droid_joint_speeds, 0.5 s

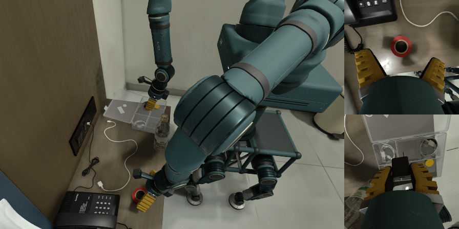R joints -9 91 -10 102 -149 29 -15, 438 -71 123, 26 -4 -97, -12 -99 1, 33. L joints 48 83 -3 96 154 28 -40, 401 341 75, 41 -10 -91, -24 -97 0, 87. Torso joints 53. Camera 384 651 788, -6 -71 -71, -99 -4 12

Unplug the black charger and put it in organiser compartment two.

[0.18, -0.03, 0.05, 0.10, -0.01, -0.06, -0.13, 0.95, 0.00, 0.00, 0.00, 0.00, 0.00, 0.00, 0.00, 0.01, 0.000]
